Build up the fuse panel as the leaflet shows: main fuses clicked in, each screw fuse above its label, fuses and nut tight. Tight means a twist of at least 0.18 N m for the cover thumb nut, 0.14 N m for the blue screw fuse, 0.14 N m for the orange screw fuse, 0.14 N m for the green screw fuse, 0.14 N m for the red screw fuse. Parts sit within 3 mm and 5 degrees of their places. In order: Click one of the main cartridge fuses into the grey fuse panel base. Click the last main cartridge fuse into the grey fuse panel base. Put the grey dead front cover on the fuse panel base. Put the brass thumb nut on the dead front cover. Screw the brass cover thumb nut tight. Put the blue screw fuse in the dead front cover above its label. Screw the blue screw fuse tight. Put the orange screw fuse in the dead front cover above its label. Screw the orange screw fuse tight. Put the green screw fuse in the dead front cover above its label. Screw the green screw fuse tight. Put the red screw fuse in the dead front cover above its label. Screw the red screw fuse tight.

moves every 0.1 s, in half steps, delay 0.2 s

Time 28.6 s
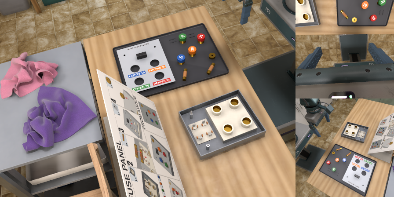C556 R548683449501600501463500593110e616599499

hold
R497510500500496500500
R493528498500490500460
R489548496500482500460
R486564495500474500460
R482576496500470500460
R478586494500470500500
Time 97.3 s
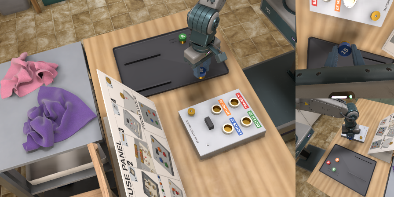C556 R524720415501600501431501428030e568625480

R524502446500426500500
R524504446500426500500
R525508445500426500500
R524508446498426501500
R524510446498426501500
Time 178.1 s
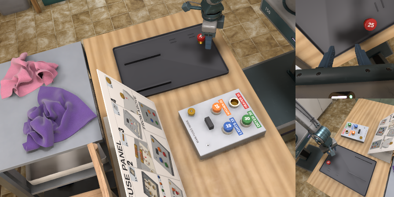C556 R531732466501600500507500600047e591611481

R483522556502466499500
R491512530500482500500
R497504510
hold
hold
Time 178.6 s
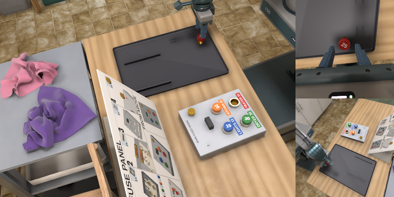C556 R527737481501600500474500597047e584612487

hold
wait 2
R500498497
hold
R500500500
hold
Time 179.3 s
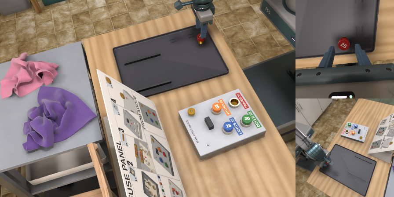C556 R527737481500600500474500597047e585612486

hold
R502518499
R502538499
R499540498
R500528500
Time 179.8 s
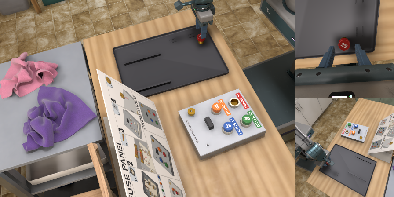C556 R527740481500600500474500597047e582614486

R500514500
R500506500
hold
R501500502500500500460
R501500502502500499460
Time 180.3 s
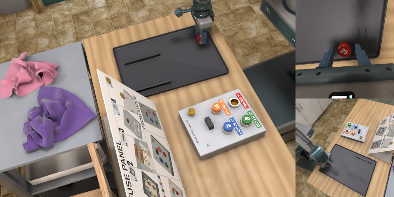C556 R527745480500600500474500597047e579616485

R500500500502500499460
R500500500500500500490
R500500500498500501490
R500500500500500500490
hold
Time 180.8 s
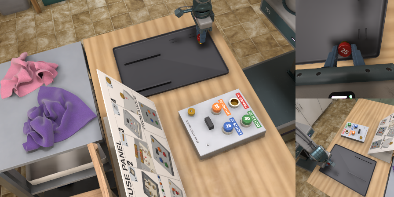C556 R527745481501600500474500597030e579616485

hold
hold
hold
R500488500
R500476500
R500464500
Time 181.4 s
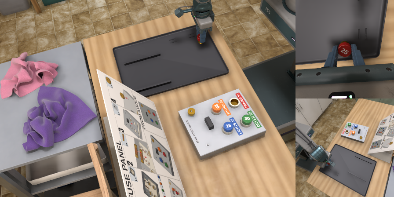C556 R527745480501600501474500597030e580615485

R500454497500498500500
R501448492500484500500
R503448485500468500500
R507454474500448500500
R512462460500432500500
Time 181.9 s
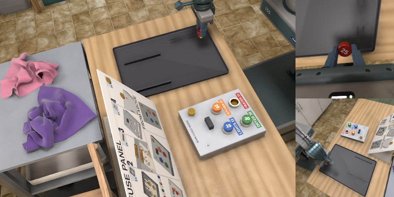C556 R527734479500600500466500594030e588610488

R514470453500426500500
R513474449500426500500
R514480446500424500500
R515484445500424500500
R515486445500424500500
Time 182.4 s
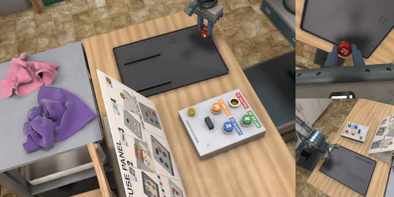C556 R530724468500600500417500555030e593607490

R515488445500424500500
R515490445500426500500
R517492444500426500500
R517494444500424500500
R517496444500424500500
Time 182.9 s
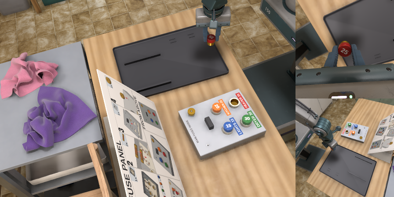C556 R534721453500600501401500487030e593607488

R515498445500426500500
R514500443500426500500e491508482
R516502442499424498500
R516502442500424500500
R515502445500424500500
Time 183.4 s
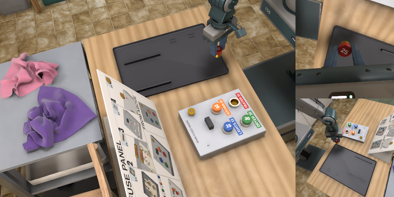C556 R538721437500600501434501425030e590610484

R517504444500424500500
R515506445498426501500
R515508445500426500500
R515510445500424500500
R517514444499424498500
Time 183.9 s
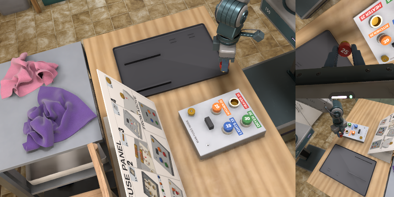C556 R543722422500600501500501400030e585614480

R515514445499424498500
R515516448500426500500
R515520450498432501500
R514520453498442501500
R510518461500456500500
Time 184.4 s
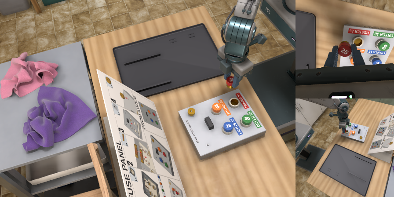C556 R547726407500600501565501424030e577621474

R506516472500468500500
R505510486500482500500
hold
hold
hold
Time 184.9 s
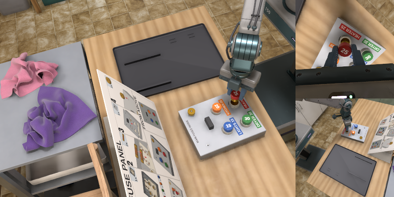C556 R549730399500600501586501448030e574626470

R498512501
R500526500
R500526500e499508488
R500518500
R500514500
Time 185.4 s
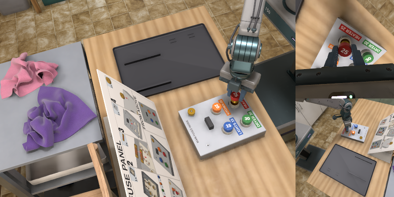C556 R549734399500600501585500448030e573627469

R500514500
R500508500
hold
hold
R500504500500550500500
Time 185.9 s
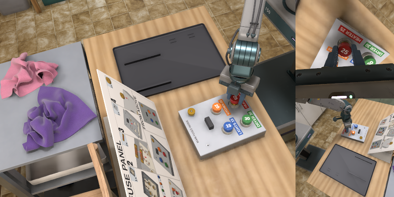C556 R549736399500600501585501448030e573628468

R500504500500600500500
R500504500500618500500
R500504500498620501500
R500504500498622501500
R500504500500622500500
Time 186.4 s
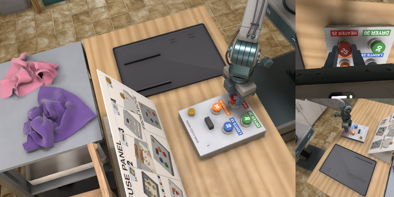C556 R549736399500600501522501402030e579626464

R500502500500620500500e536494474
R498502501500620500500
R498502501500622500500
R498502501500622500500
R500502500500620500500
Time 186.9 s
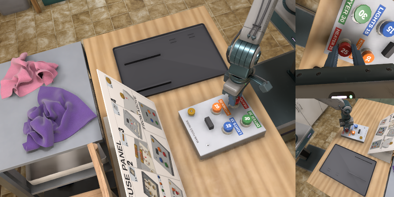C556 R549736399500600501421501438030e587624458

R500502500500620500500
R500502500500620500500e536502472
R501502502500620500500
R501502502501620502500
R501502502500618500500
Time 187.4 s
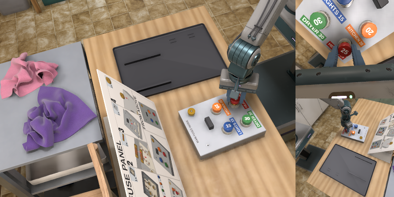C556 R549737399500600501411500545030e596624451

R501502502500618500500
R501502502500620500500
R501502502500620500500
R501500502500618500500
R501500502500618500500e535518470
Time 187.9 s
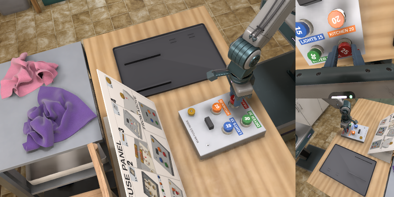C556 R549737399500600501502499600030e604626445

R501500502500620500500
R500500500500620500500
R500500500500620500500
R500500500500620500500
R500500500500618500500
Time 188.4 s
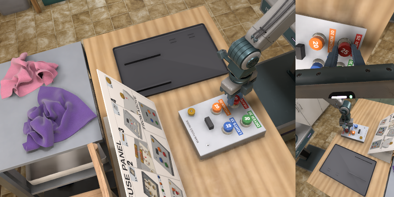C556 R549737399500600501591500542030e613631438

R500500500500618500500
R500500500500612500500e529528472
R500500500500570500500
R500500500500524500500
hold
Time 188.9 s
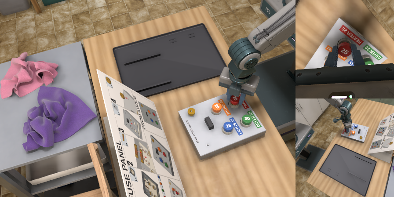C556 R549737399500600501586500449030e620637432

hold
R500500500500500500514
R500500500500500500510
hold
hold
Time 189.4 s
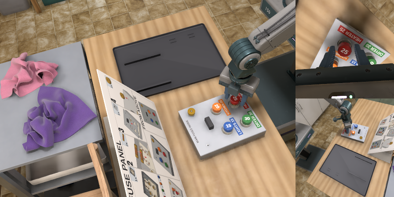C556 R549737399500600501585500448040e620637431

R498500501500474500500
R498500501500426500500
R500498500500392500500
R501498502500382500500
R501500502500380500500
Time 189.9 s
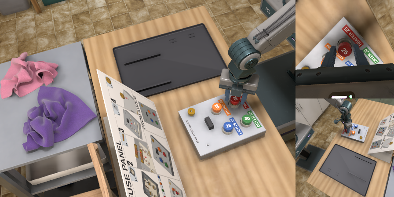C556 R549737399500600501600500492040e616634435

R500500500500380500500e472482522
R500500500500380500500
R500500500502380499500
R498498501502382499500
R500498500500382500500
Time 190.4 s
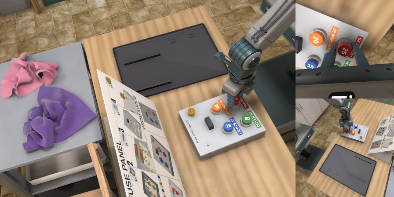C556 R549737399500600501550499587040e608628441

R502500499500382500500
R500500500500380500500
R500500500502380499500e472494522
R500498500500382500500
R500498500499382498500
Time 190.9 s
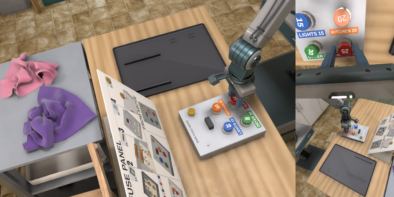C556 R549737399500600501443499582040e600625448

R498500501502380499500
R498500501500380500500
R502500499500382500500
R501500502500382500500e475498517
R500500500500382500500
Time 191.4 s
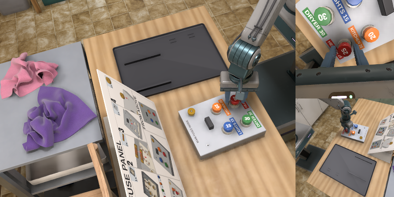C556 R549737399500600501401500485040e591624455

R500500500500380500500
R498500501500380500500
R501500502500382500500
R501500502500382500500
R500500500500380500500
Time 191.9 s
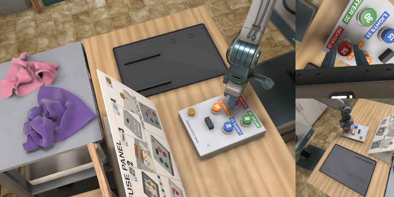C556 R549737399500600501470501404040e583625461

R500500500500380500500
R500500500500382500500e474510518
R500500500502382499500
R500500500500408500500
R498500501500456500500
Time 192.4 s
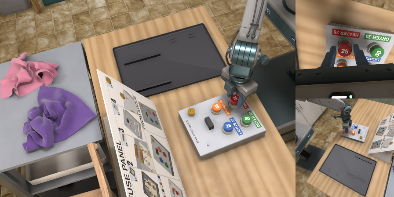C556 R549737399500600501573501432040e574627466

hold
R502500499500500500500
hold
R498500501500500500460
hold
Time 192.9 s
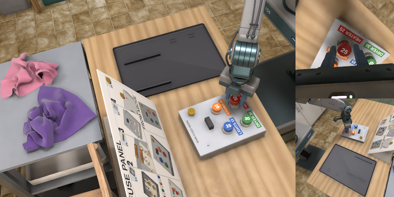C556 R549737399500600501585501448040e573628468

hold
hold
R500500500500528500500
R500500500500574500500
R500502500500608500500
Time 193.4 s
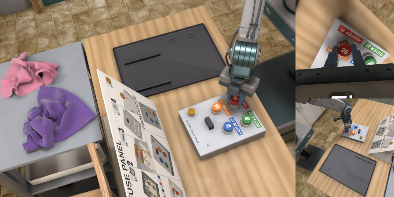C556 R549737399500600501581501441030e573628467

R500502500500618500500
R500502500500618500500
R500502500498620501500
R500502500498620501500
R500502500500618500500e537494473
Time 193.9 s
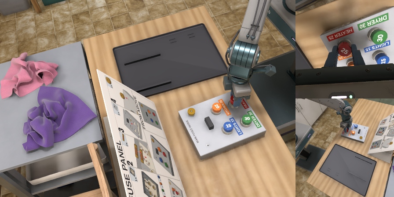C556 R549737399500600501487501401030e581625462

R500502500500618500500
R500502500501620502500
R500502500500620500500
R500502500500620500500
R500502500501618502500
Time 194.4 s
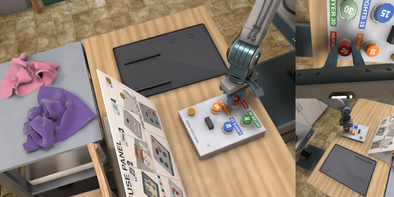C556 R549737399500600501405501469030e590624455

R500502500500618500500
R500502500500620500500
R500502500500620500500
R500502500500620500500e536508472
R500502500500618500500
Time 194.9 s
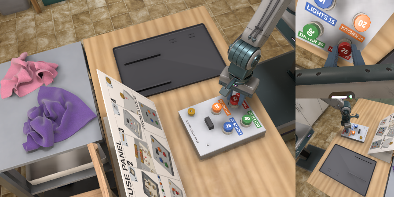C556 R549737399500600501431500572030e598625449

R500502500500618500500
R500502500500620500500
R500502500500620500500
R501502502500620500500
R501502502500618500500
